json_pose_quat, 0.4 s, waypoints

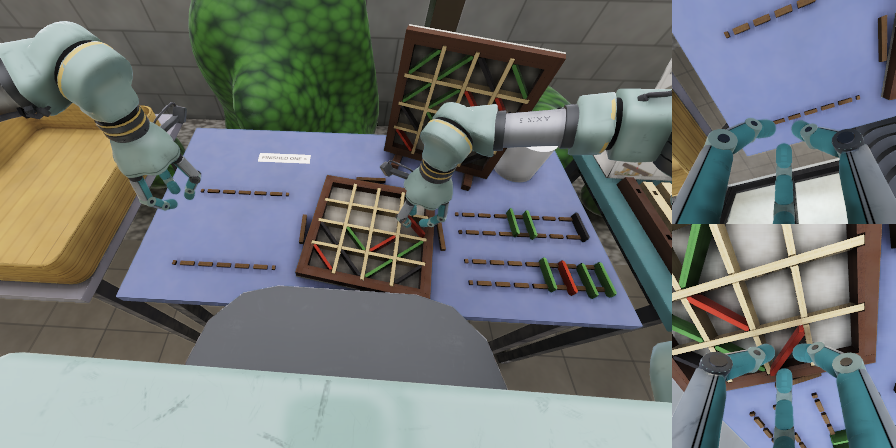R 470 -149 60, -1 1 -100, 60 -80 -2, 24, tips 0 -20 146, 17 10 146, -17 10 146. L 414 328 176, 0 0 -100, 21 -98 0, 21, tips 0 18 147, 17 -9 147, -16 -9 147. Base. Camera 96 6 603, 54 4 -84, 7 -100 0
{"right": {"position": [0.470, -0.149, 0.060], "rotation": [0.008, -0.950, -0.314, 0.002], "gripper": 0.024, "thumb": [0.000, -0.020, 0.146], "index": [0.017, 0.010, 0.146], "middle": [-0.017, 0.010, 0.146]}, "left": {"position": [0.414, 0.328, 0.176], "rotation": [0.002, 0.994, 0.105, -0.002], "gripper": 0.021, "thumb": [0.000, 0.018, 0.147], "index": [0.017, -0.009, 0.147], "middle": [-0.016, -0.009, 0.147]}, "base": [0.000, 0.000, 0.000]}

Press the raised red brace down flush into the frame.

{"right": {"position": [0.466, -0.144, 0.042], "rotation": [0.008, -0.950, -0.311, 0.003]}, "left": {"index": [0.016, -0.009, 0.147]}}
